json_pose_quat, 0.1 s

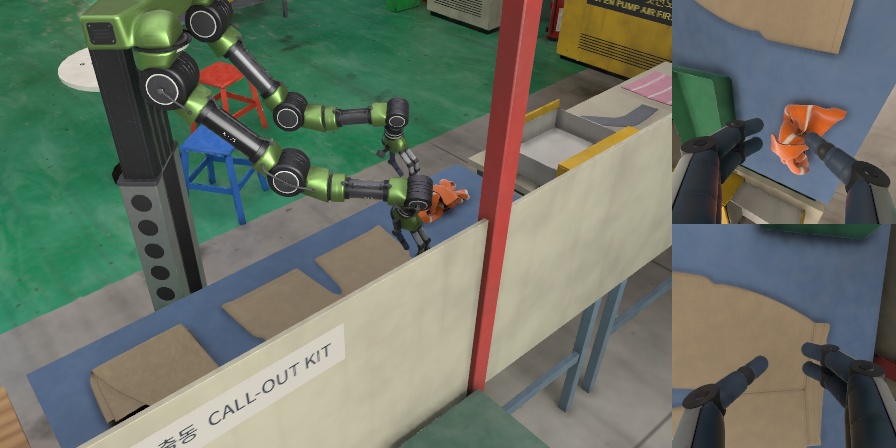R 694 -214 191, 20 2 -98, 72 -68 14, 36, tips 0 -26 145, 12 27 146, -12 27 146. L 685 176 202, 35 -15 -92, -63 70 -35, 44, tips 0 31 145, 12 -30 147, -12 -30 147. Base. Camera 606 -1665 1367, -7 80 -60, 100 6 -4
{"right": {"position": [0.694, -0.214, 0.191], "rotation": [0.033, 0.911, 0.400, 0.094], "gripper": 0.036, "thumb": [0.000, -0.026, 0.145], "index": [0.012, 0.027, 0.146], "middle": [-0.012, 0.027, 0.146]}, "left": {"position": [0.685, 0.176, 0.202], "rotation": [0.136, -0.364, 0.911, -0.138], "gripper": 0.044, "thumb": [0.000, 0.031, 0.145], "index": [0.012, -0.030, 0.147], "middle": [-0.012, -0.030, 0.147]}, "base": [0.000, 0.000, 0.000]}

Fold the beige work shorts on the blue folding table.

{"right": {"position": [0.702, -0.220, 0.192], "rotation": [0.024, 0.947, 0.304, 0.103], "gripper": 0.046, "thumb": [0.000, -0.032, 0.146], "index": [0.012, 0.031, 0.147], "middle": [-0.012, 0.031, 0.147]}, "left": {"position": [0.675, 0.166, 0.203], "rotation": [0.124, -0.277, 0.945, -0.124], "gripper": 0.046, "thumb": [0.000, 0.032, 0.145], "index": [0.012, -0.031, 0.147], "middle": [-0.012, -0.031, 0.147]}}
